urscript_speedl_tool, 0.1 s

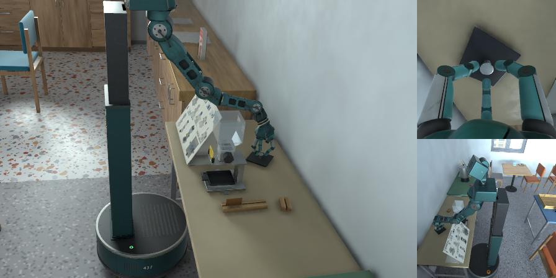R 360 1064 1692, 0 100 0, -88 0 47, 37, tips 0 -25 153, 24 14 152, -24 14 152. Base. Camera 1114, 4 51 86, 100 -8 0

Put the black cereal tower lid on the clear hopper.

speedl(in_tool([-0.002, 0.003, 0.056, 0.00, 0.00, 0.00]), a=5)
rq_move(206)
set_thumb([0.000, 0.017, 0.000])
set_index([-0.012, -0.007, 0.000])
set_middle([0.016, -0.009, 0.000])
set_base([0.000, 0.000, 0.00])
